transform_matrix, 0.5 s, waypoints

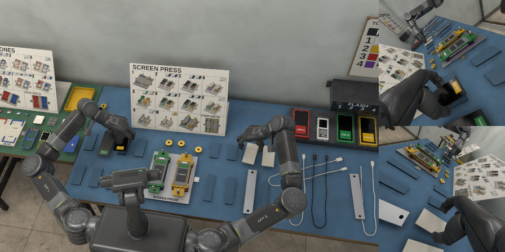R 558 -309 51, 0 2 -100, 12 99 2, 56, tips 15 11 125, 23 82 125, 6 83 125, -10 40 66, -21 39 59. L 514 234 63, 1 -2 -100, -6 100 -2, 53, tips 15 -12 124, 23 -80 125, 7 -80 125, -10 -40 62, -21 -40 57. Base. Camera -438 -334 1635, 55 15 -82, 19 -98 -6
right matrix: -0.992 0.125 -0.001 0.558 0.125 0.992 0.023 -0.309 0.004 0.023 -1.000 0.051; gripper: 0.056; thumb: 0.015 0.011 0.125; index: 0.023 0.082 0.125; middle: 0.006 0.083 0.125; ring: -0.010 0.040 0.066; little: -0.021 0.039 0.059
left matrix: -0.998 -0.063 0.006 0.514 -0.063 0.998 -0.018 0.234 -0.005 -0.018 -1.000 0.063; gripper: 0.053; thumb: 0.015 -0.012 0.124; index: 0.023 -0.080 0.125; middle: 0.007 -0.080 0.125; ring: -0.010 -0.040 0.062; little: -0.021 -0.040 0.057
base: 0.000 0.000 0.000

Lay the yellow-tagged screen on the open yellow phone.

right matrix: -0.992 0.125 -0.001 0.558 0.125 0.992 0.024 -0.309 0.004 0.024 -1.000 0.051; gripper: 0.057; middle: 0.006 0.083 0.126
left matrix: -0.997 -0.030 0.064 0.442 -0.031 0.999 -0.021 0.047 -0.063 -0.023 -0.998 0.087; gripper: 0.049; thumb: 0.015 -0.015 0.124; index: 0.023 -0.078 0.125; middle: 0.007 -0.079 0.125
